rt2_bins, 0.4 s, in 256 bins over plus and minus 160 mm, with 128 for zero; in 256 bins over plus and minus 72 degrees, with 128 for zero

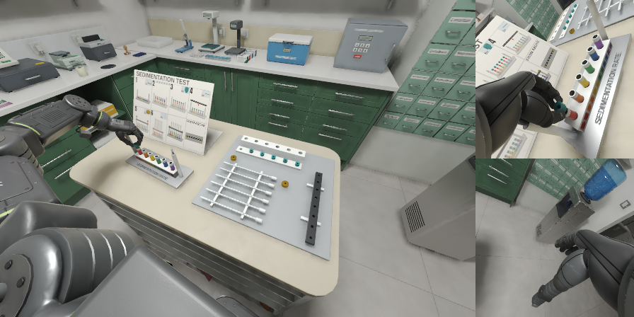R 417 -339 1116, 0 0 -100, 88 -48 0, 81, tips 13 -10 103, 18 89 104, 3 90 105, -11 90 102, -24 88 86. L 385 654 955, 7 -2 -100, -82 57 -7, 10, tips 13 -28 104, 20 -51 105, 5 -50 104, -9 -36 47, -18 -35 43. Base. Head 29 45. Camera 125 41 1396, 62 35 -71, 49 -87 0

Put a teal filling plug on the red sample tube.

0 127 128 128 128 128 128 0 128 128 128 128 128 128 128 128 128 128 128 128 128 128 128 127 128 132 133 116 128 255 128 128 128 128 128 128 128 128 128 128 128 128 128 128 128 128 128 128 128 128
